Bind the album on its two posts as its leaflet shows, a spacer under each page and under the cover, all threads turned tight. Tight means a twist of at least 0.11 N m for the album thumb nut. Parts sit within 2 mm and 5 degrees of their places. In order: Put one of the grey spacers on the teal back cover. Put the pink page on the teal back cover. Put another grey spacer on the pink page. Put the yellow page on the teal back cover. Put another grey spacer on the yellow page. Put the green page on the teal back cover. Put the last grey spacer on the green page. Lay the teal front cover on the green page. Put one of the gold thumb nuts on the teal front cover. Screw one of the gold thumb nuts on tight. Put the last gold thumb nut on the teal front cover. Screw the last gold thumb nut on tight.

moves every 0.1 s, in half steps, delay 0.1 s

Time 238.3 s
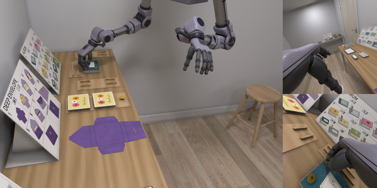C530 R416674636498600499408498462000t515540623i521555624m505556624r489540564l473538558e510614683 L556611497476587458467534588096t515512623i526395624m505394625r484394622l460398603e614610591

R499506496500620500500r500500497l500500498
R498506497500622500500t502507498i500499500m500499500l500500498
R498506497500622500500t502504499i500501501m500502501r500500497l500500498
R499506498502622499500t502501500i500503501m500503501r500501497l500500498
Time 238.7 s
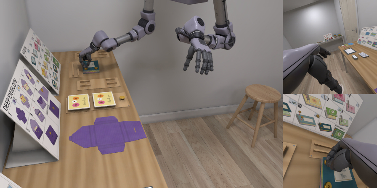C530 R416674635498600500409499542000t514542623i521553623m505552623r489540561l473538555e509616663 L556611497476587457467534588096t515512623i526395624m505394625r484394622l460398603e614610591

R497506500502624499500t502499500i500504501m500503501l500501498
R496506501502622499500
R497506502502610499500i500504502r500500501l500501501
R497506502500592500500i500503502m500501501r500500502
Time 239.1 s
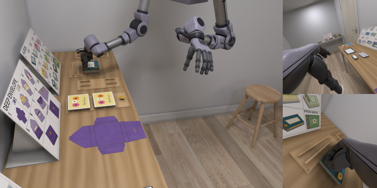C530 R415675635499600501472499596000t515541623i521552623m505554623r488541558l473539553e492612647 L556611497476587458467534588096t515512623i526395624m505394625r484394622l460398603e614610591

R500506503500560500500t501504499i500501501m500499500l500500501
R501506502499530498500i500502501r500501499l500500499
Rt501503499
Rt501502500i500503501m500500501
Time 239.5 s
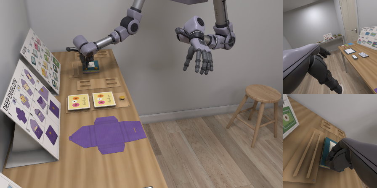C530 R415674635500600501507499600000t515541623i521552623m505554623r488542559l473539554e485609644 L556611497476587458467534588096t515512623i526395624m505394625r484394622l460398603e615610591

Rt501500500i500504501m500501501
R503498500r500499502l500500501
R500488500t500498501i500504502m500502502r500499503l500499502
R499484498500476500500t500496501i500503501m500503501r500498506l500499505
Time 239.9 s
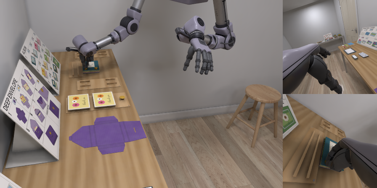C530 R415674635500600501507499600000t515541623i521555624m505554624r488541559l473539554e485609644 L556611497476587458467534588096t515512623i526395624m505394625r484394622l460398603e614610591

R499488498503440500500i500502501r500499506l500499505
R507498500503408500500
R507502500500390500500
R504500499500382500500l500500501
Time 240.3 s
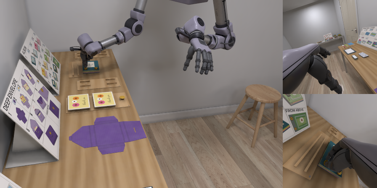C530 R415672635500600502461498592005t515537624i521557625m505557625r489540566l473538559e499614651 L556611497476587458467534588096t515512623i526395624m505394625r484394622l460398603e614610591

R503500500501380502500
R504500502500376503500
R503500505498378501500
R502500503498378501500
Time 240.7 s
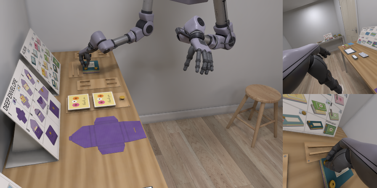C530 R416672635499600501405499532005t515537624i521557625m505557625r489540566l473538560e511616670 L556611497476587458467534588096t515512623i526395624m505394625r484394622l460398603e615610591

R501500504498376501500
R501498504496382501500
R498496504497384500500
R498498504497384500500
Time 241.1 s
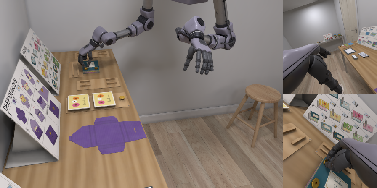C530 R416672636498600500414499449005t515537624i521557625m505557625r489540566l473538560e505611691 L556611497476587458467534588096t515512623i526395624m505394625r484394622l460398603e615610591

R498498504497384500500
R498498504498382497500
R496496501498380497500
R494496499498380497500
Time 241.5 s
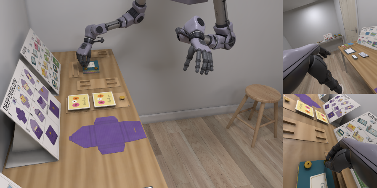C530 R416672636498600500478499402005t515537624i521557625m505557625r489540566l473538560e486604698 L556611497476587458467534588096t515512623i526395624m505394625r484394622l460398603e615610591

R496498501498376497500
R496498501499378496500
R496496498502378496500
R498498497502386496500
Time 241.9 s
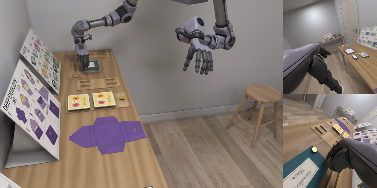C530 R415673637500600498559499420005t515537624i521557625m505557625r489540566l473538560e469602678 L556611497476587458467534588096t515512623i526395624m505394625r484394622l460398603e614610591

R498504497503402498500
R499510498503432498500
R502516499503466498500
R503514500502510499500
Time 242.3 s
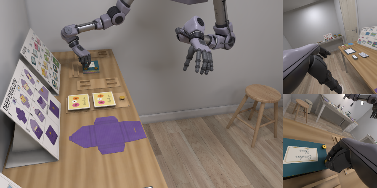C530 R415674636501600499595498468005t515537624i521557625m505557625r489540566l473538560e462599660 L556611497476587457467534588096t515512623i526395624m505394625r484394622l460398603e614610591

R504512502502554499500
R507514503500588500500
R507512503500612500500
R507512503500624500500
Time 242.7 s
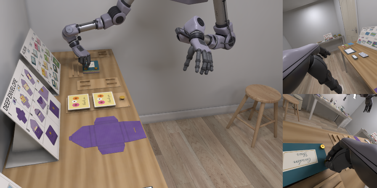C530 R415674636501600499573498432005t515537624i521557625m505557625r489540566l473538560e469602677 L556611497476587458467534588096t515512623i526395624m505394625r484394622l460398603e615610591

R507512503498624501500
R506512501498626501500m500501501
R506512501498624501500
R506510501498620501500
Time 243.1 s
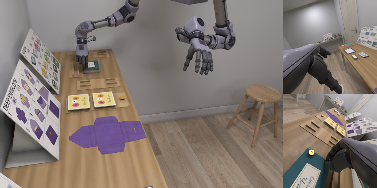C530 R416674636500600498496498400004t515537624i521556625m505556625r489540566l473538560e486605697 L556611497476587458467534588096t515512623i526395624m505394625r484394622l460398603e615610591

R507510500500616500500
R506510498500612500500i500503501
R505510497500616500500
R505510497500616500500
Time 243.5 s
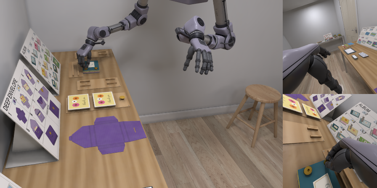C530 R416674636498600499426498433004t515537624i521555625m505556625r489540566l473538560e505612691 L556611497476587458467534588096t515512623i526395624m505394625r484394622l460398603e614610591

R505510497500620500500i500504502m500502502
R504510495500624500500
R502510496499626498500
R501510494499626498500
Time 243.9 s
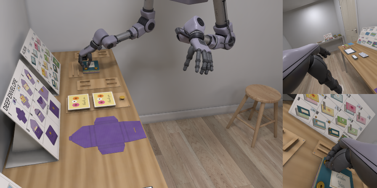C530 R416674635498600500401498511004t515537624i521556625m505557625r489540566l473538560e511616670 L556611497476587458467534588096t515512623i526395624m505394625r484394622l460398603e614610591

R500512497500626500500m500502501
R502510496500626500500i500499499
R503510498499624498500i500498499
R502510499499624498500m500502502
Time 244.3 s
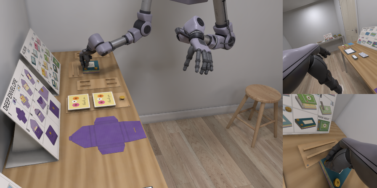C530 R415674635498600501445498583006t515537624i521558626m505557625r489540566l473538560e498614651 L556611497476587458467534588096t515512623i526395624m505394625r484394622l460398603e614610591

R502510499499610498500
R500510497499588498500
R503510498499550498500
R502510496499520498500m500501503
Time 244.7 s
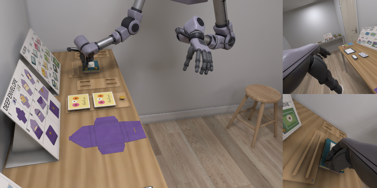C530 R414674636499600502511498599005t515537624i521557626m505558625r489540566l473538560e483608643 L556611497476587458467534588096t515512623i526395624m505394625r484394622l460398603e615610591

hold
hold
R502500496
R502488496497496500500
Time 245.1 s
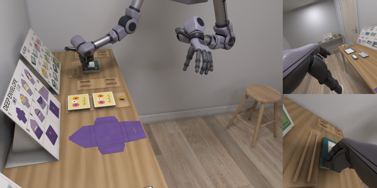C530 R414674636500600502515498599005t515537624i521557626m505557626r489540566l473538560e482608643 L556611497476587458467534588096t515512623i526395624m505394625r484394622l460398603e615610591

R503488498498466501500
R503492500500430500500m500499499
R507500500500400500500m500498498
R504500499501384502500
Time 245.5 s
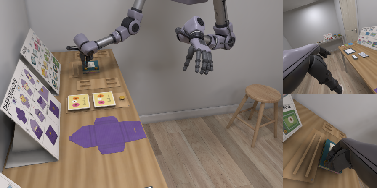C530 R415672635500600501482499598005t515537624i521557626m505558627r489540566l473538560e493612648 L556611497476587458467534588096t515512623i526395624m505394625r484394622l460398603e614610591

R506500501501378502500
R506500501501376502500
R504500502498374501500
R502500503498376501500
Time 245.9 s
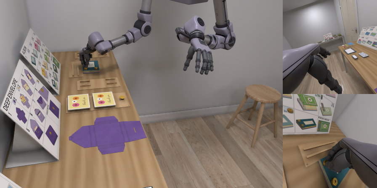C530 R416672635499600502413499550005t515537624i521557626m505556626r489540566l473538560e510616665 L556611497476587458467534588096t515512623i526395624m505394625r484394622l460398603e615610591

R501500504498378501500
R500500503498376501500
R499498506496378501500
R498496504496380501500
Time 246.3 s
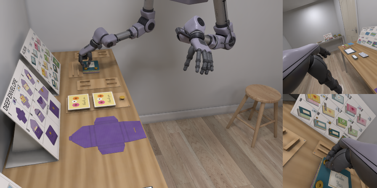C530 R416672635498600501406499466005t515537624i521557626m505556626r489540566l473538560e508613687 L556611497476587458467534588096t515512623i526395624m505394625r484394622l460398603e615610591

R498498504497382500500
R497498502497382500500
R497498502498380497500
R497496502498376497500
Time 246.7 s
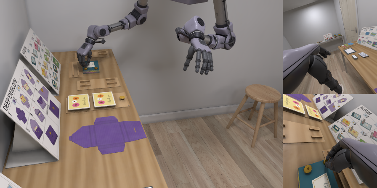C530 R416673636498600499462499407005t515537624i521557626m505556626r489540566l473538560e490605699 L556611497476587458467534588096t515512623i526395624m505394625r484394622l460398603e615610591

R496496501498376497500
R496496501499376496500
R496496498499376496500
R496498498502376496500
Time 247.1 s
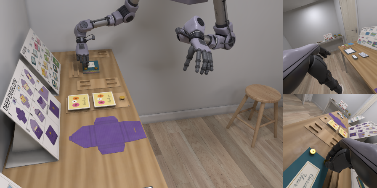C530 R416672637499600499546499411005t515537624i521557626m505556626r489540566l473538560e471603683 L556611497476587458467534588096t515512623i526395624m505394625r484394622l460398603e614610591

R498500497502390496500
R498504497503406498500
R499512498503440498500
R503516500
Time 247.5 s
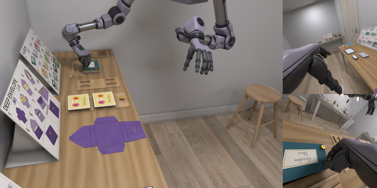C530 R415673636501600498593499464005t515537624i521557626m505557626r489540566l473538560e462599661 L556611497476587457467534588096t515512623i526395624m505394625r484394622l460398603e614610591

R504514502502524499500
R507512503502566499500m500501500
R505512504500596500500
R507512503500616500500
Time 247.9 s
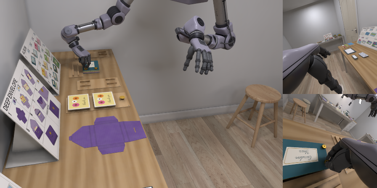C530 R415674636502600499583498444004t515537624i521556625m505556625r489540566l473538560e466601671 L556611497476587458467534588096t515512623i526395624m505394625r484394622l460398603e615610591

R507512503498626501500
R506512501498628501500
R506512501498624501500
R506510501498622501500
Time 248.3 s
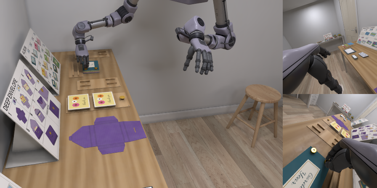C530 R416674636500600498512498401004t515537624i521556625m505556625r489540566l473538560e482604695 L556611497476587458467534588096t515512623i526395624m505394625r484394622l460398603e615610591

R506510501498620501500i500502501m500502501
R504510499500616500500
R504510499500616500500i500503501
R505510497500612500500
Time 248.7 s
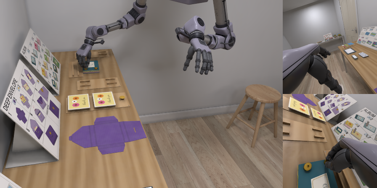C530 R416674636499600499435498424004t515537624i521555625m505557625r489540566l473538560e502610694 L556611497476587458467534588096t515512623i526395624m505394625r484394622l460398603e615610591

R505510497500616500500
R504510495500622500500
R502510496500624500500i500504501
R502510496500624500500
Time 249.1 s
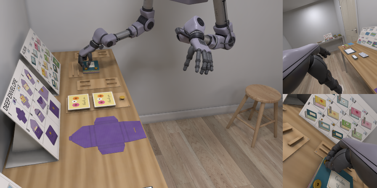C530 R416674635498600500400498495004t515537624i521556625m505557625r489540566l473538560e512616675 L556611497476587458467534588096t515512623i526395624m505394625r484394622l460398603e614610591

R500510497499626498500
R500510497499626498500i500505501
R499510498500628497500
R499510498500624497500
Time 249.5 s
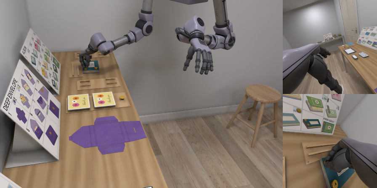C530 R415674635498600501432498573006t515537624i521558625m505557625r489540566l473538560e502615654 L556611497476587457467534588096t515512623i526395624m505394625r484394622l460398603e614610591

R499508498499620498500i500499500m500501502
R502508499500602500500i500497500m500501503
R502510499499578498500
R503510498499542498500
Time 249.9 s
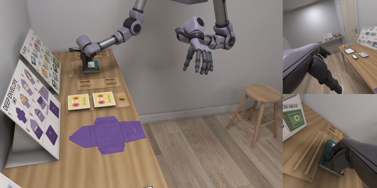C530 R414674636499600502503498600006t515537624i521558626m505557625r489540566l473538560e485609644 L556611497476587458467534588096t515512623i526395624m505394625r484394622l460398603e615610591

hold
hold
hold
R502498496
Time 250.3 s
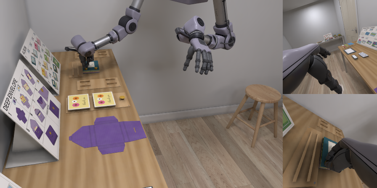C530 R414674636500600502514498599005t515537624i521557626m505557625r489540566l473538560e483608643 L556611497476587458467534588096t515512623i526395624m505394625r484394622l460398603e615610591

R501488494497496500500
R502488496500464500500m500501501
R502492499501428502500m500499499
R507500500500400500500
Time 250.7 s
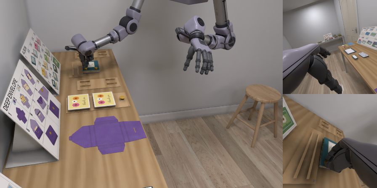C530 R414672635500600502498498600006t515537624i521557626m505558627r489540566l473538560e489611645 L556611497476587458467534588096t515512623i526395624m505394625r484394622l460398603e614610591

R507500500500384500500
R504498502501378502500m500500499
R503500500500378503500
R504500502500376503500
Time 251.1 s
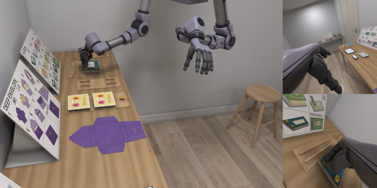C530 R416672635499600502426498568005t515537624i521557626m505557625r489540566l473538560e507616660 L556611497476587458467534588096t515512623i526395624m505394625r484394622l460398603e615610591

R502500503498376501500
R502498503498376501500
R500498503498376501500
R501498504498378501500
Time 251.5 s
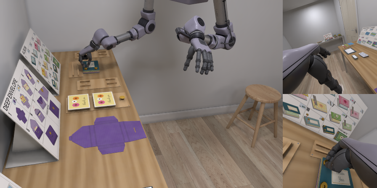C530 R416672635498600501401499486005t515537624i521557626m505557625r489540566l473538560e510614682 L556611497476587458467534588096t515512623i526395624m505394625r484394622l460398603e615610591

R499498506497382500500
R498498504496382498500
R497498502496384498500
R497498502498380497500
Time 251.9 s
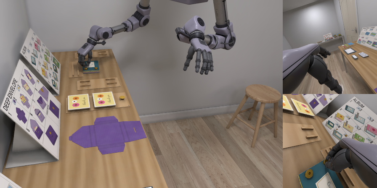C530 R416673636498600500444499417005t515537624i521557626m505557625r489540566l473538560e495607698 L556611497476587458467534588096t515512623i526395624m505394625r484394622l460398603e615610591

R497496502498378497500
R496496501498376497500
R494496499498378497500
R496496498499376496500
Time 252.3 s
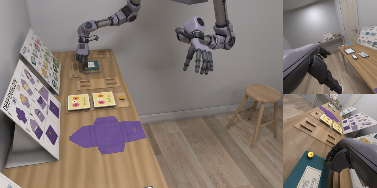C530 R416673637499600499527499404005t515537624i521557626m505557625r489540566l473538560e475603689 L556611497476587458467534588096t515512623i526395624m505394625r484394622l460398603e614610591

R496496498502378496500
R498500497502386496500
R498504497503408498500
R500512500503442498500
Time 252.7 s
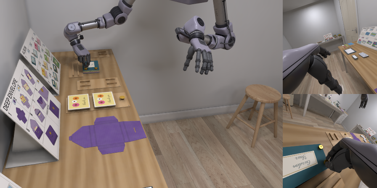C530 R415673637501600498588499453005t515537624i521557626m505557625r489540566l473538560e463600664 L556611497476587457467534588096t515512623i526395624m505394625r484394622l460398603e614610591

R503516500
R503514500502522499500
R506512501502564499500
R505512504500598500500
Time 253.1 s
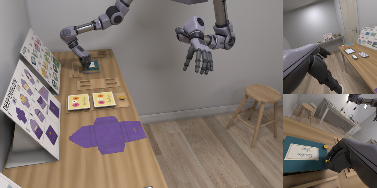C530 R415674636502600499591498458005t515537624i521557625m505557625r489540566l473538560e463600665 L556611497476587458467534588096t515512623i526395624m505394625r484394622l460398603e615610591

R507512503500618500500
R507512503498626501500
R506512501498626501500
R506512501498622501500i500501500
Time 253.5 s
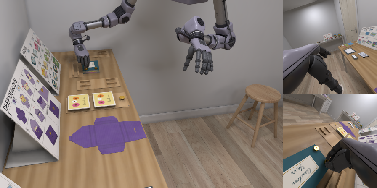C530 R416674636501600498534498406005t515537624i521556625m505557625r489540566l473538560e477604690 L556611497476587458467534588096t515512623i526395624m505394625r484394622l460398603e615610591

R506510501498624501500
R506510501498620501500
R504510499500618500500
R506510498500616500500i500502501m500501501
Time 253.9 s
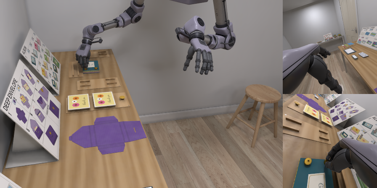C530 R416674636499600498451498413004t515537624i521556625m505556625r489540566l473538560e497608696 L556611497476587458467534588096t515512623i526395624m505394625r484394622l460398603e615610591

R506510498500612500500
R505510497500614500500i500503501
R504510495500620500500
R502510496500624500500m500502501
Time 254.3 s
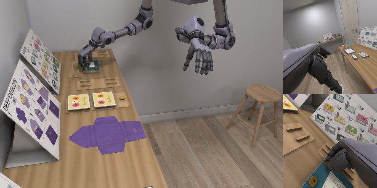C530 R416675636498600499403498474004t515537624i521556625m505556625r489540566l473538560e511615680 L556611497476587458467534588096t515512623i526395624m505394625r484394622l460398603e614610591

R502510496499624498500i500504501
R500508497499626498500
R500508497500626497500m500502502
R499508498502626499500i500504502
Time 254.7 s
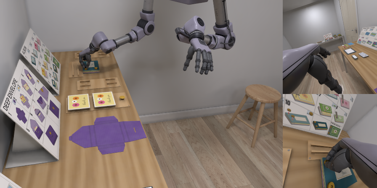C530 R415675635498600500418498557005t515537624i521558625m505557625r489540566l473538560e506616659 L556611497476587458467534588096t515512623i526395624m505394625r484394622l460398603e614610591

R499508498500626500500i500499500
R502510499499620498500
R502510499499606498500i500498499
R503510498499578498500
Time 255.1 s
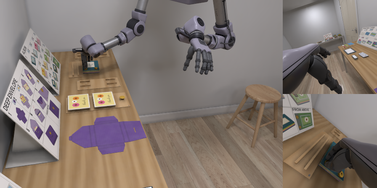C530 R415675636499600502488498599006t515537624i521558626m505557625r489540566l473538560e488610645 L556611497476587458467534588096t515512623i526395624m505394625r484394622l460398603e614610591

R503510498499544498500m500502503
hold
hold
hold
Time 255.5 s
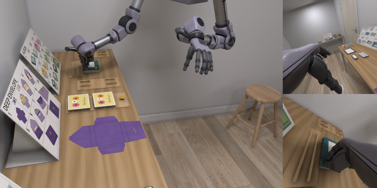C530 R414674636500600502514498599005t515537624i521557625m505556625r489540566l473538560e483608643 L556611497476587458467534588096t515512623i526395624m505394625r484394622l460398603e615610591

R502498496
R502488496498494501500
R502488496500466500500m500502501
R502492499500434500500m500499498
